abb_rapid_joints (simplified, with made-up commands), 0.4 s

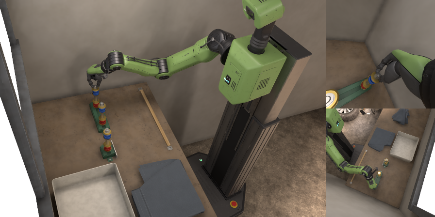R joints 29 31 94 -100 48, 558 -434 982, 1 -1 -100, 53 -85 1, 0, tips 5 38 124, 25 56 126, 7 45 70, -10 42 62. Torso joints 741. Base. Camera 972 683 2109, -41 -55 -73, -86 50 11
MoveAbsJ [28.7,31.5,94.3,-99.7,48.5], v10, fine, tool0;
g_MoveTo 0.0;
Set_thumb [5.0,37.8,124.4];
Set_index [24.9,56.0,125.6];
Set_middle [6.7,44.9,69.7];
Set_ring [-10.5,42.0,61.7];
Set_torso [741.5];
Set_base [0.0,0.0,0.0];

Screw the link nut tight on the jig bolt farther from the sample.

MoveAbsJ [28.7,31.5,94.4,-99.8,48.5], v10, fine, tool0;
g_MoveTo 0.3;
Set_thumb [18.1,46.2,120.8];
Set_index [18.8,47.2,121.0];
Set_middle [6.7,44.8,69.7];
Set_ring [-10.4,42.0,60.9];
